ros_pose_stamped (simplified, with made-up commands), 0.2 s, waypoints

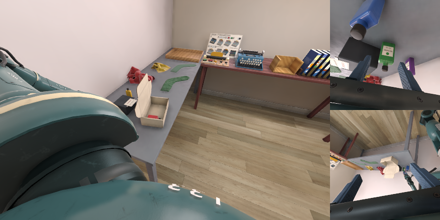R 285 -226 424, 30 67 -68, -92 0 -40, 110. L 204 735 89, 46 37 -81, -63 77 -1, 62. Base. Head 46 42. Camera 88 60 587, 52 53 -67, 72 -70 0
right_pose: {position: {x: 0.2846, y: -0.2262, z: 0.4244}, orientation: {x: -0.696, y: 0.596, z: 0.115, w: 0.384}}
right_gripper: {position: 0.1100}
left_pose: {position: {x: 0.2035, y: 0.7351, z: 0.0893}, orientation: {x: -0.320, y: 0.895, z: 0.101, w: 0.294}}
left_gripper: {position: 0.0621}
base: {forward: 0.0000, left: 0.0000, turn_left: 0.000}
head: {pan: 0.802, tilt: 0.733}

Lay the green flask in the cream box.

right_pose: {position: {x: 0.2845, y: -0.2262, z: 0.4245}, orientation: {x: -0.696, y: 0.596, z: 0.115, w: 0.384}}
left_pose: {position: {x: 0.2198, y: 0.7543, z: 0.0330}, orientation: {x: -0.321, y: 0.894, z: 0.101, w: 0.295}}
base: {forward: 0.0000, left: -0.0002, turn_left: 0.000}
head: {pan: 0.795, tilt: 0.733}
